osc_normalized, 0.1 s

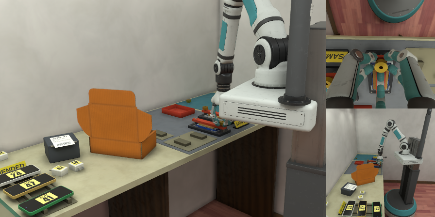R 353 -230 55, 0 0 -100, 91 42 0, 35, tips 0 -25 147, 24 -8 146, 15 21 146, -15 21 147, -24 -8 147. Base. Camera -323 1235 600, 54 -79 -28, -83 -56 -3

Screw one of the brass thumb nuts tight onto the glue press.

[-0.003, 0.003, 0.001, 0.005, 0.004, 0.314, 0.56, 0.000, 0.000, 0.000, 0.000, 0.000, 0.000, 0.000, 0.000, 0.000, 0.000, 0.000, 0.000, 0.000, 0.000, 0.000, 0.000, 0.000, 0.000]
